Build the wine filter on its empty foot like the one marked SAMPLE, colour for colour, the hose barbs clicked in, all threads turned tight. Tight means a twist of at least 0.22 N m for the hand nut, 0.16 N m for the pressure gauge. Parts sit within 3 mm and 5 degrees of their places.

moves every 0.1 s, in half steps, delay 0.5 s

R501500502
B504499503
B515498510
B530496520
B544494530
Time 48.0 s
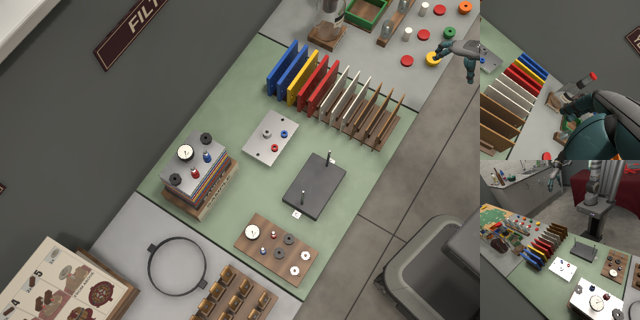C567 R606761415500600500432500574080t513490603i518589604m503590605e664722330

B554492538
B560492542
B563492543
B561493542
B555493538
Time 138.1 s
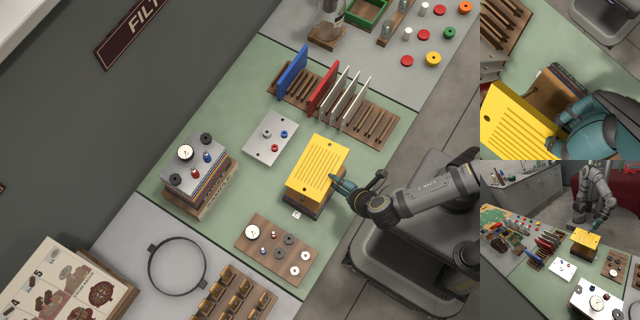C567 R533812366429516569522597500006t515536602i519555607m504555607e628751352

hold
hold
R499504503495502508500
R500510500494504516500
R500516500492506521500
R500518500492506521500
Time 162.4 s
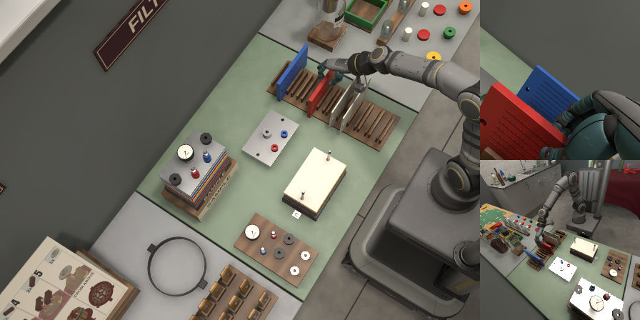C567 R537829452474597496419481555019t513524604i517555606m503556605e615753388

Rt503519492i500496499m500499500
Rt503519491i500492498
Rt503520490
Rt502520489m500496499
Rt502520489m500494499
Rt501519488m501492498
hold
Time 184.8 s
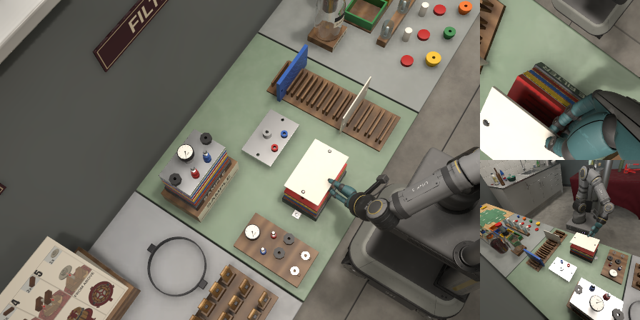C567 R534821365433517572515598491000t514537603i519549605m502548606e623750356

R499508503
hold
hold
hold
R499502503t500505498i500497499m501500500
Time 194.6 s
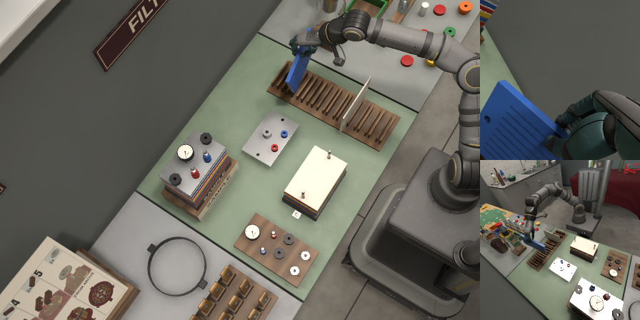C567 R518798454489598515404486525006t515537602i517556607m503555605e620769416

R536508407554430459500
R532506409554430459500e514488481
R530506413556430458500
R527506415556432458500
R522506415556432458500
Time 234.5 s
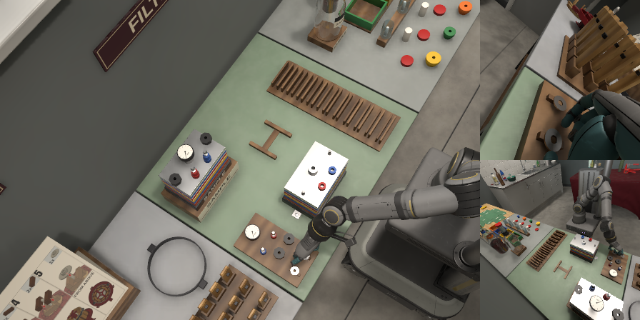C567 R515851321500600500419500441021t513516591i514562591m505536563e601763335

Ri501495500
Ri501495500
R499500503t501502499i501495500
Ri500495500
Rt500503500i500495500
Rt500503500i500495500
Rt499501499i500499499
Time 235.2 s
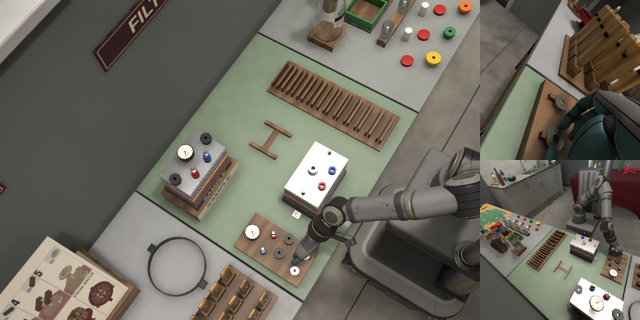C567 R515851321500600500419500441014t514520591i514558591m505536563e601764335

Rt500503498i501497498m500500498
Rt500506497i501494496m500500497
Ri501494497
Rm500500497
Rm500500497
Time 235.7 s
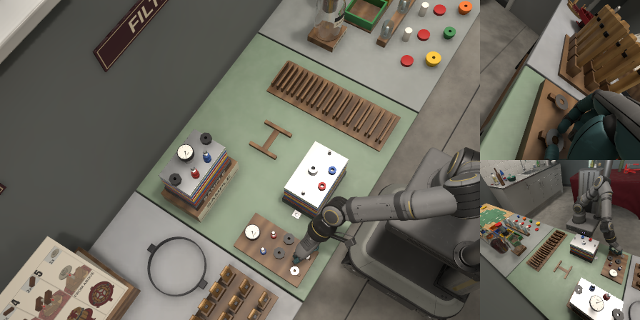C567 R515851321500600500419500441010t514522591i515553592m505536563e601764335

hold
Rm500500497
R501496502
R500488504
R500468512m500500498
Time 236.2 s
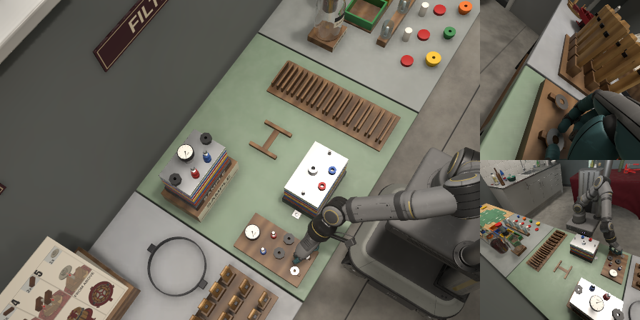C567 R515852321500600500419500441009t514523591i515553592m505537559e601764335

R501438523
R501406542
R501378561m500501498
R500364583
R499362600
R498380617
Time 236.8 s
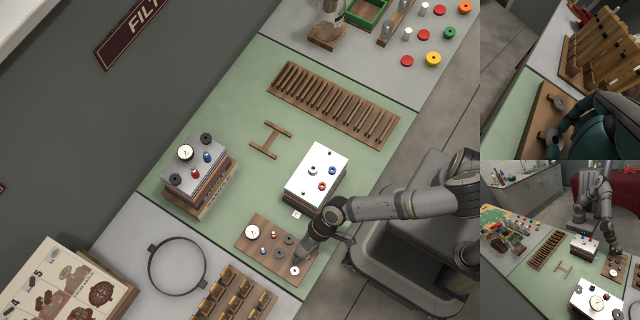C567 R515850322500600500419500441009t514523591i515553592m505537555e601763335

R500408630
R501444629
R501482613
R500506583
R499520550
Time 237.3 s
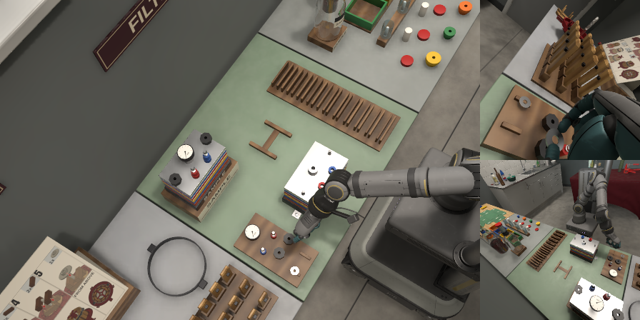C567 R514827334500600500419500441010t514523591i515553592m505538553e608756343

R500518526
hold
hold
hold
hold
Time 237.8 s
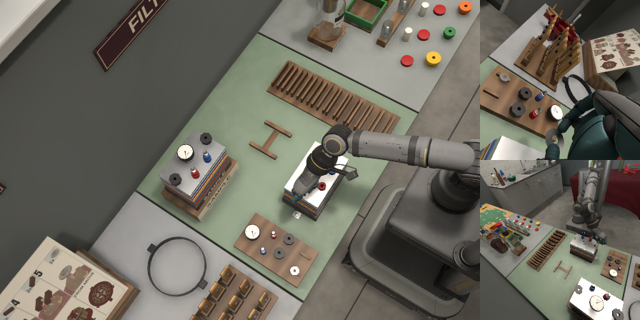C567 R514816356500600500419500441010t514523591i515553592m505538552e607754351

R500508500
R500516500
R500518500
R498516501
R500512500
R501508502
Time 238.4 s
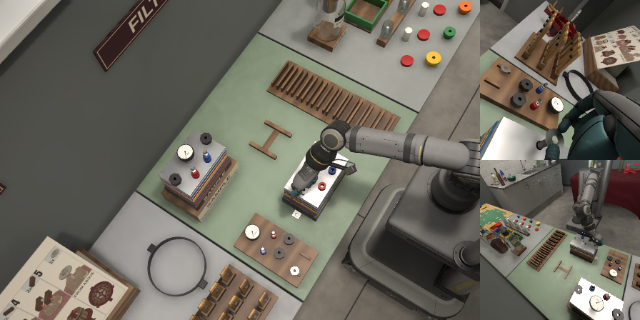C567 R514819360500600500419500441010t514523591i515553592m505538552e605754352

R501504502
hold
hold
R499504503
R499510503
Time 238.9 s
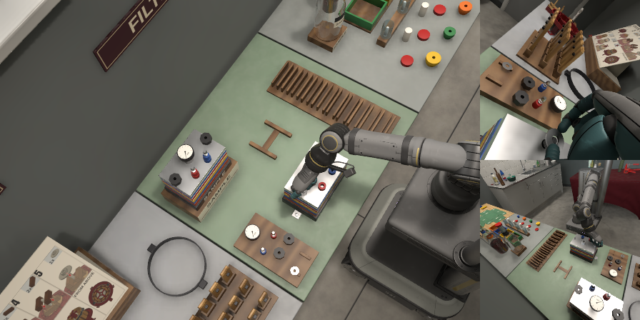C567 R514822359500600500419500441010t514523591i515553592m505538552e604755351

R501516502
R501516502
hold
hold
R501502502
hold
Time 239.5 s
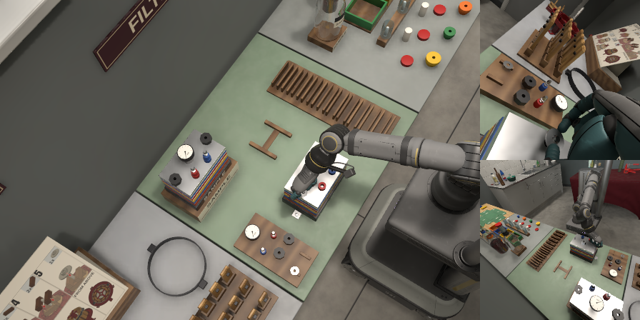C567 R514823359500600500419500441010t514523591i515553592m505538552e604755351

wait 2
R499496503t500502499i500497499
Rt500499500i500499500
Ri500501500
R500494500t500498500i500502500
R500482500t500497500i500504500
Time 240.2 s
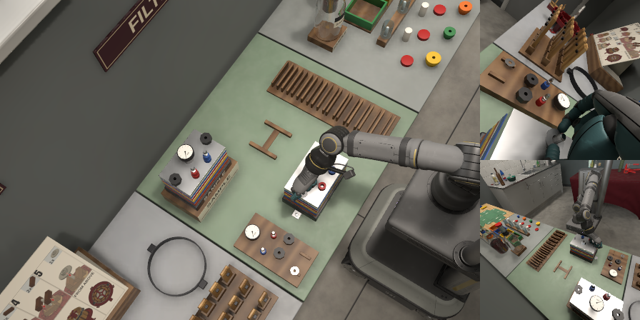C567 R514825359500600500419500441010t514523591i515553592m505538552e603755350

R498466494t499493500i499509500m500499504
R496446474t499495500m500498506
R492432446m500499506
R486436407m500500505
R480452375m500501504
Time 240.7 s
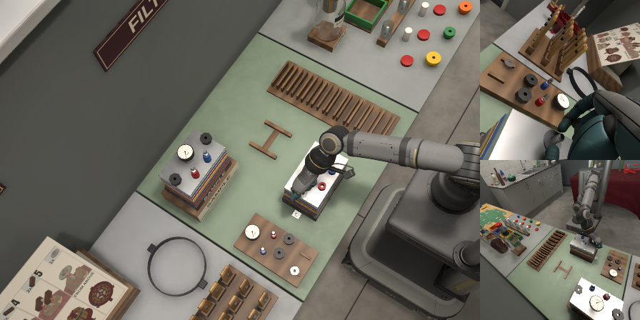C567 R514825359500600500419500441012t514522591i515555592m505538552e603755350

R479492357
R477532351m500500502
R481572361
R480596375
R485606398
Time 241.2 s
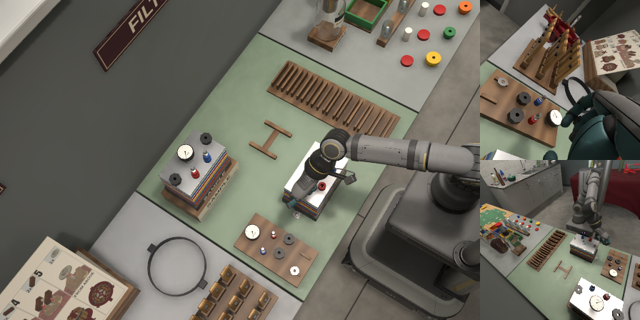C567 R512814350500600500419500441021t513516591i514563592m505536560e606755349

R488602420
R493588443
R494572461
R498552478
R498536489
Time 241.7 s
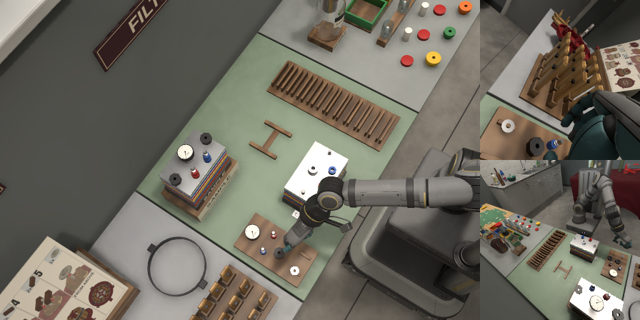C567 R508823321500600501419501441021t513516591i514563592m505536562e605760338

hold
R500508500
hold
hold
hold
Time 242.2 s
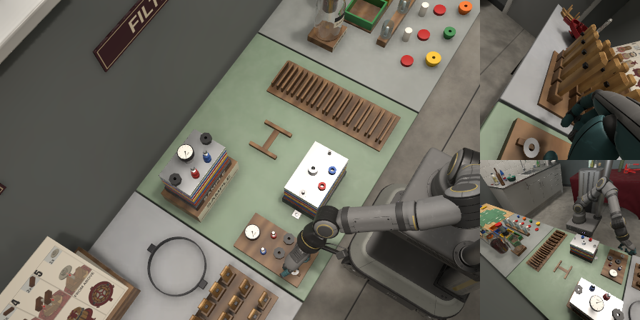C567 R507839311500600500419500441021t513516591i514563592m505536562e601767330

R499512503
R498526501
R498540501
R499546503
R499542503
R499534503
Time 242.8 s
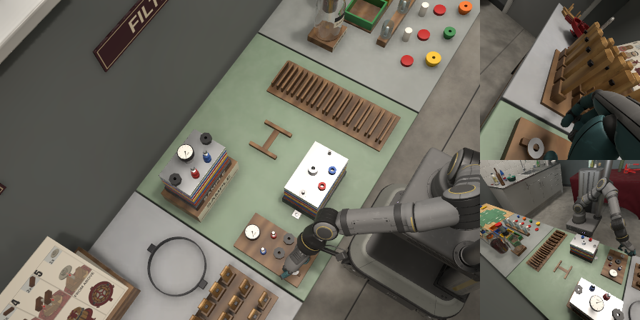C567 R507841311500600500419500441021t513516591i514563592m505536562e600768330

R501522502
hold
hold
hold
hold
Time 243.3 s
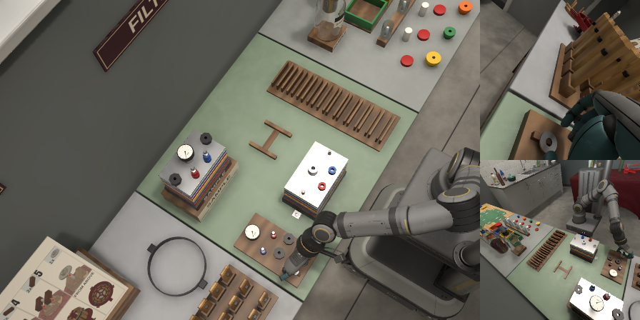C567 R507849310500600500419500441021t513516591i514563592m505536562e598770329

hold
hold
R498498501
hold
hold
R501498502
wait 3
R499500503t501505500i501495500
R499502503
Ri501495500
R500502500i500495500
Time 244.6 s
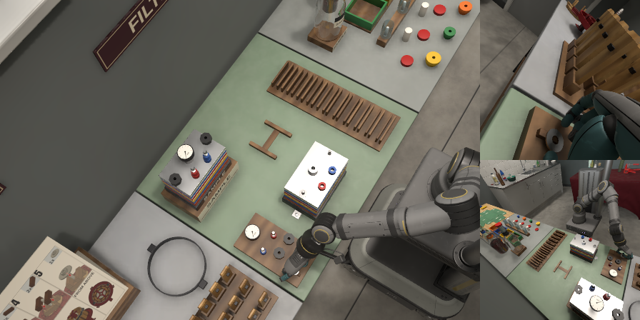C567 R507851310500600500419500441021t513516591i514563592m505536562e597771328

Rt500501500i500495500
Rt500502500i500495500
Rt500503500i500495500
Rt501503500i501495500
Rt500499499i500499499
Rt500502498i501497498m500500499
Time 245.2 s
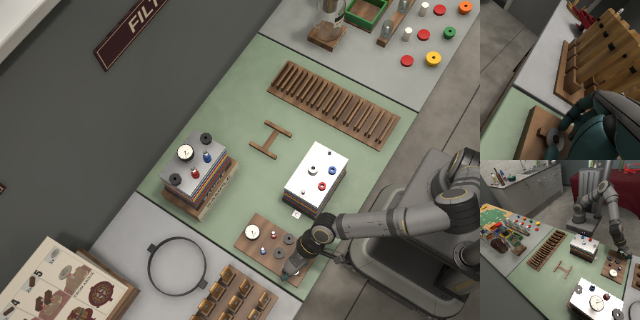C567 R507852310500600500419500441012t514521591i515556592m505536562e597771328

Rt500505498i501495497m500500497
Rt500507498i501494497
Rm500500497
Rm500500497
hold
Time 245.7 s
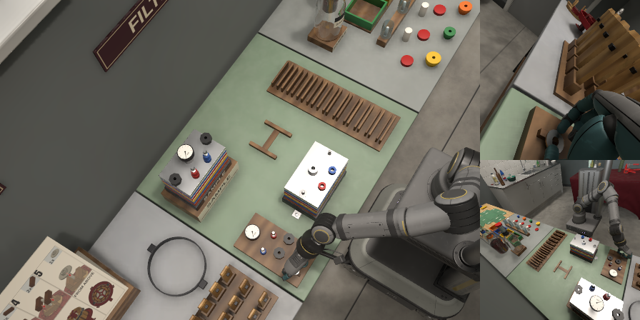C567 R507851310500600500419500441010t514522591i515552592m505536562e597771328

Rm500500497
R500496504
R502488506
R506470517m500500498
R512444535
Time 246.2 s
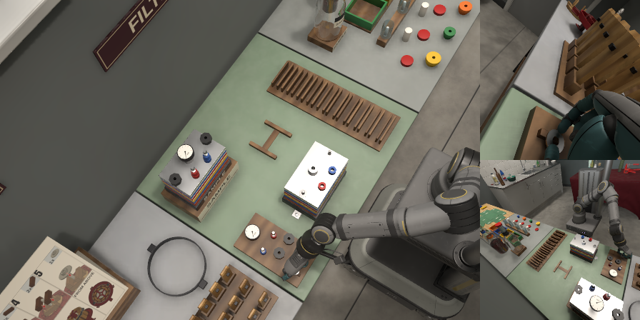C567 R507851310500600500419500441009t514523591i515553592m505536558e597771328

R522418562
R531396587m500501499
R539386610
R545384623
R549392634
R552400642500500500500
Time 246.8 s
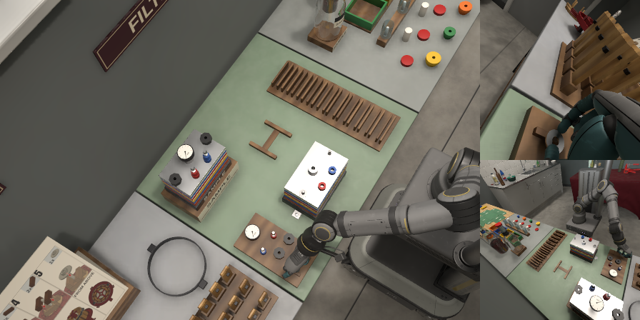C567 R507848312500600500419500441009t514523591i515553592m505536554e598769330

R555414650
R556432656e549466589
R558454662e538480564
R559472664e522490538
R557490658e511494533
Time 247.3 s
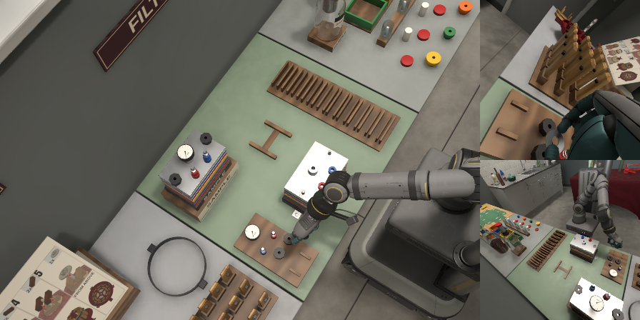C567 R514826333499600500419499441010t514523591i515553592m505537553e609757342

R554504646e506494539
R547518624e503496546
R535526596e502496548
R524528565
R513524539
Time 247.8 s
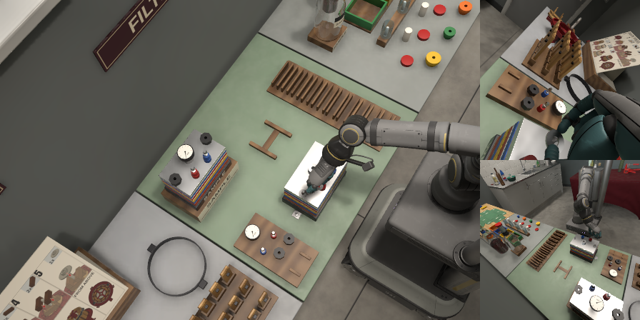C567 R525813363499600500419499441010t514523591i515553592m505537553e618750359

R508518521
hold
hold
hold
hold
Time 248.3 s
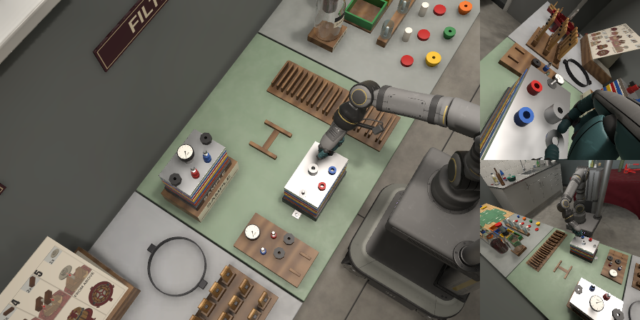C567 R533816387499600500419499441010t514523591i515553592m505537553e618749367

R498508501
R497516499
R497520499
R497518499
R498514501
R498510501
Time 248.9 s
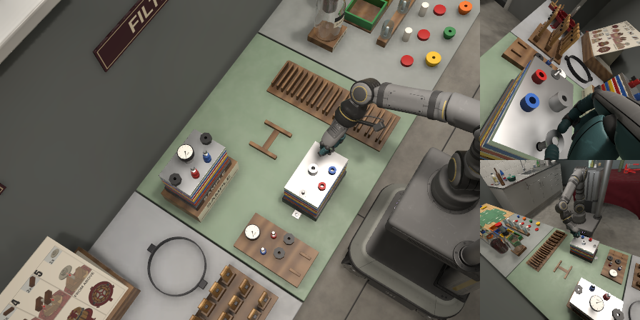C567 R534819389499600500419499441010t514523591i515553592m505537553e619749369

hold
hold
hold
R501504502
R501510502
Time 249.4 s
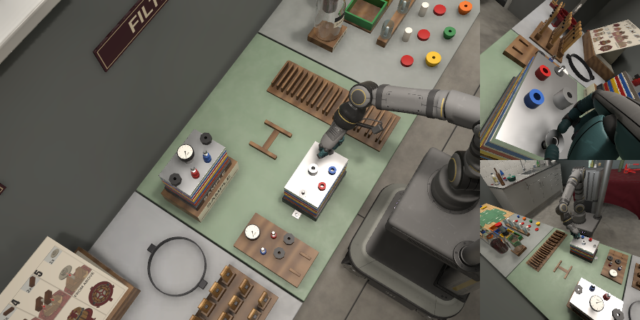C567 R534822389499600500419499441010t514523591i515553592m505537553e619749372

R501514502
R500516500
R500512500
hold
Rt500506496i501495498m500501499
hold
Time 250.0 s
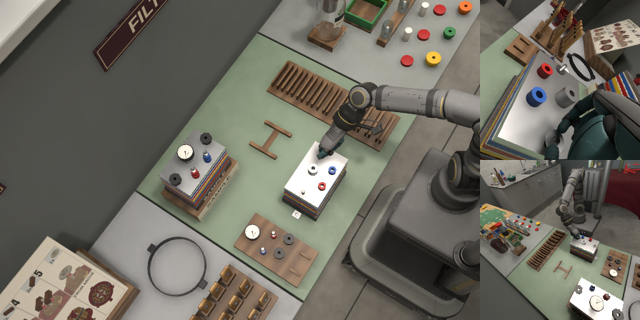C567 R534823389499600500419499441010t514523591i515553592m505537553e619749373

hold
R499498503t500503499i500497499
R499496503t500499501i500499500m500499501
Rt500498500i500500499
R500494500t500497500i500502499
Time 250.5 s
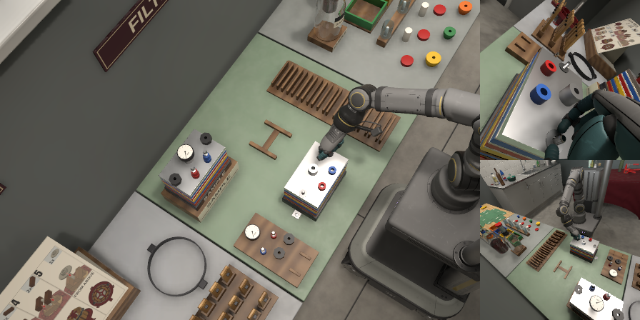C567 R534825389499600500419499441010t514523591i515553592m505538553e619749375

R500480500t500497500i500504500
R500464500t499492501i499509500m500499504
R501448502t499495500i499508500m500499506
R501446502m500499506
R501458502t500500499m500500505
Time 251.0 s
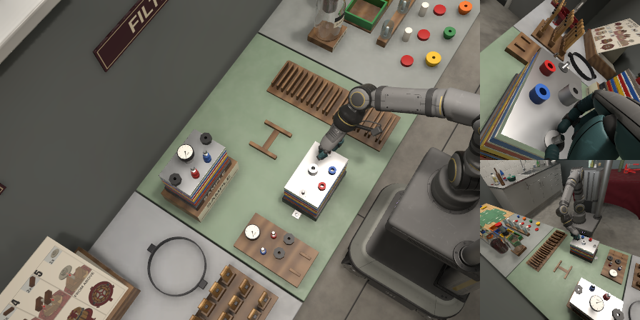C567 R534825389499600500419499441010t514522591i515553592m505537553e619749375

hold
Rm500501502
R498498501
Rm500500501
hold
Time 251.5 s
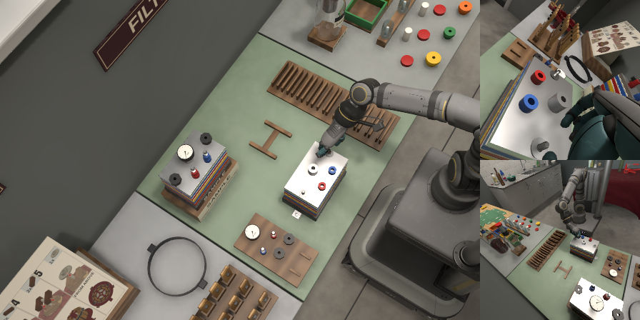C567 R534817389499600500419499441021t513516591i514562592m505536559e619749370

Rt500500501i500501501m500500501
Rt500496507i500506508m499501510
Rt501487513i501516513m499508527
Rt501478512i502521511m498531540
Rt501478506i504516505m499550532
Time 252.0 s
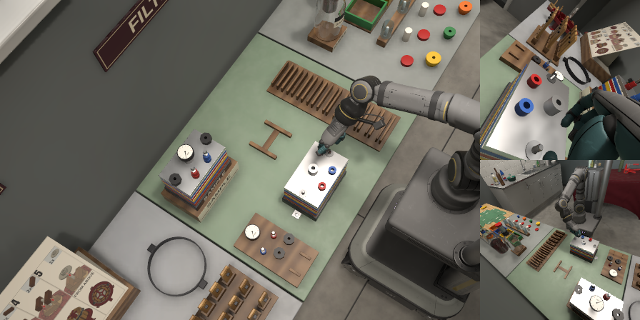C567 R534815389499600500419499441021t514516591i514563592m505537562e619749368

Rt498486500i502507500m499539516
Ri502504499m500526502
Rm500512499
hold
Rt500499500m500503500
hold
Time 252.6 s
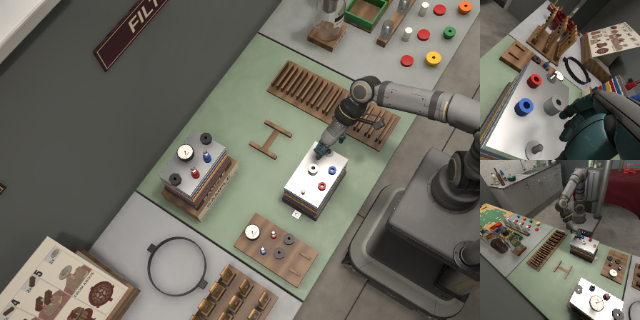C567 R534815389499600500419499441065t515496605i515585605m504562603e619749368

R491494486499502498500t500510501i500494501m500493500
R474484459499504498500t500512501i500489501m500488500
R454478423500506500500t500513501i500488501m500488500
R434478388500508500500i501489500m500488500
R422486365500510500500t500505499i501489500m500488500
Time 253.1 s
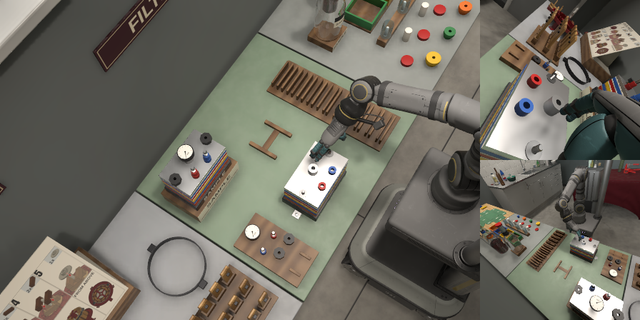C567 R534815389499600500419499441080t513490603i517589604m503589605e619749368

R415498355500512500500t500503498i500491500m500495500
R412512352498512501500t500508499i500496500m500495500
R408532350498512504500t500504500i500497500m500497500
R408556350497510502500t500505500
R414576353498510501500t500502500i500497500m500499500
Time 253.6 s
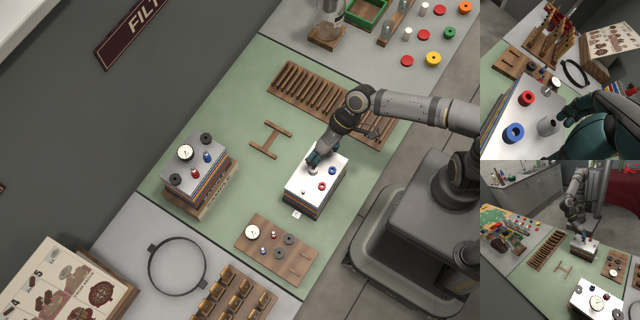C567 R528813379500600500418500443060t513503606i517576606m503576605e618749367

R422584365500510500500t500507500i500495500m500498500
R434586381501508502500t500501500i500499500m500499500
R446580404i500502500
R461570427
R473558451
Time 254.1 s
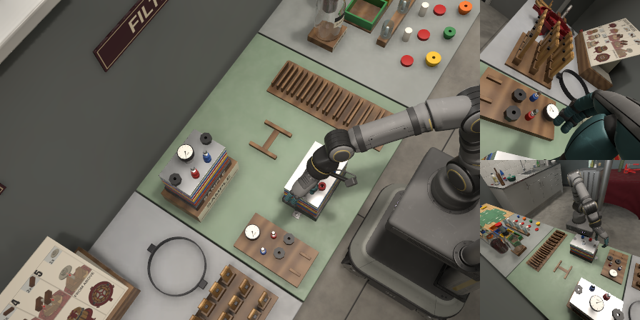C567 R511816350501600500413500450045t513510605i518567606m503568605e607753382

R485542472
R491528486
hold
hold
hold
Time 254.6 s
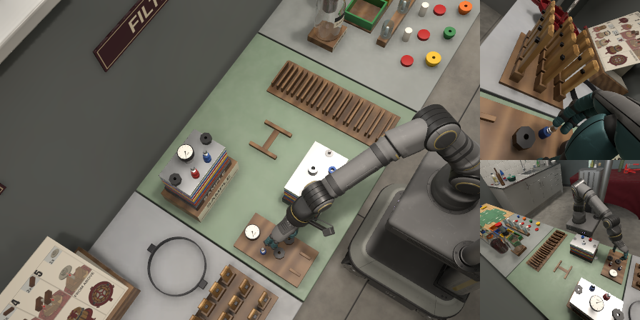C567 R498832326501600499411500454041t513512604i518566606m504566605e587761375

hold
R502512503500502500500
R502526503
R502540503
R499544503
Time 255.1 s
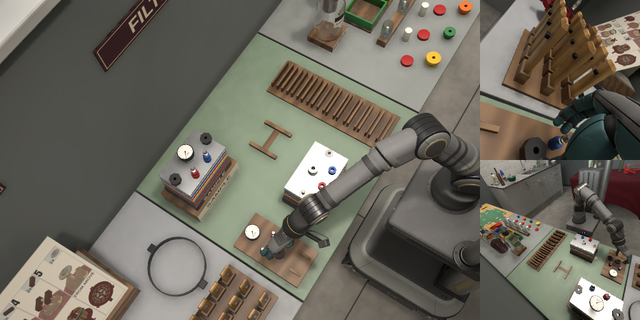C567 R496838322500600500411500455042t513512604i518567606m504566605e584764372

R499542503
R501534502
R501522502
R501510502
hold
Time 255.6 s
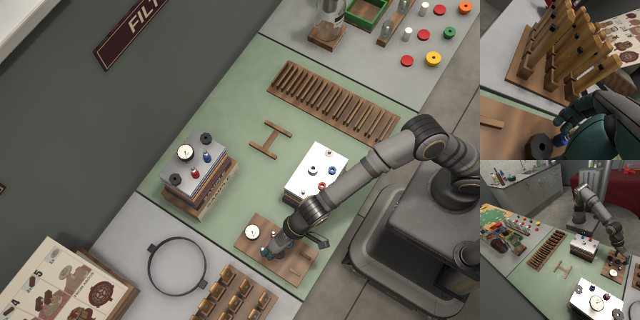C567 R496842323500600500411500455042t513512604i518567606m504566605e583765371

hold
hold
R501500502t500505500i500495500m500495500
R501502502
Rt500505500i500494500m500495500
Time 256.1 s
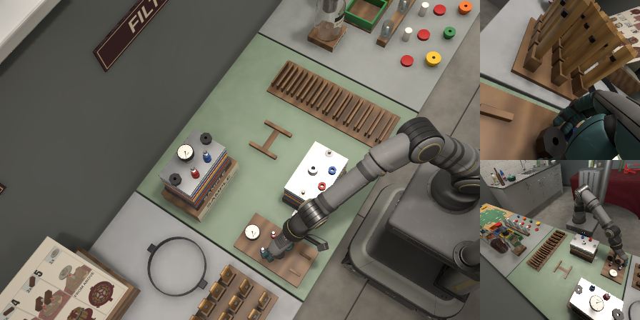C567 R496848323500600500411500455042t513512604i518567606m504566605e581767371

Rt500504500i500494500m500495500
Rt500504500i500494500m500495500
Rt500504500i500494500m500495500
Rt500501500i500498500m500499500
Rt501511498i500493498m500498499
Rt502522494i499487496m500495498
Rt503528491i499483494m500492497
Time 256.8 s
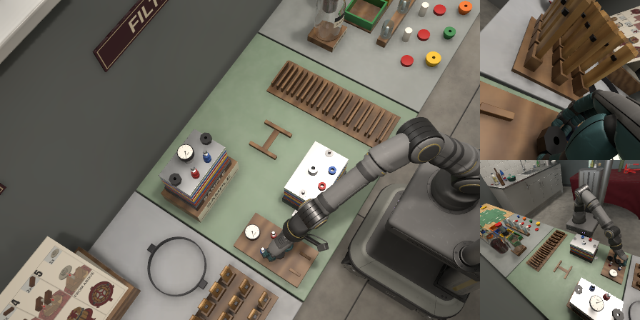C567 R496848323500600500411500455031t513517605i518560606m504561605e581767371

R503486505i499483494
R506470513t503527491i499481494m500490497
R518440532i499481493
R531414553501498502500m501491497
R548390581501496502500
